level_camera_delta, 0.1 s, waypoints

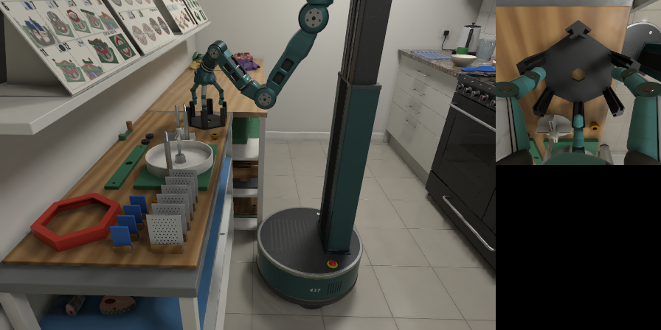R -179 431 1383, 0 100 1, 85 0 -53, 114, tips 0 -65 153, 57 33 153, -56 32 152. Base. Camera 527, 0 47 88, 100 0 0

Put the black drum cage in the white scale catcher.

R500509500500499499499t500500500i500500499m500500500
